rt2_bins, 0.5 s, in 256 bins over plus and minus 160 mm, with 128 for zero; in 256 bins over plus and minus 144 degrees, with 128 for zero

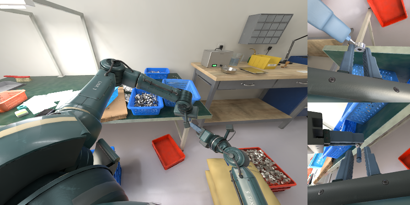R 528 147 89, 45 87 -20, 64 -47 -60, 22. L 559 200 87, 49 -1 -87, -27 95 -16, 18. Camera 97 58 493, 63 55 -55, 65 -76 0

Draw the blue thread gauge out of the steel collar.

0 128 128 129 158 179 132 203 128 128 128 128 128 128 254
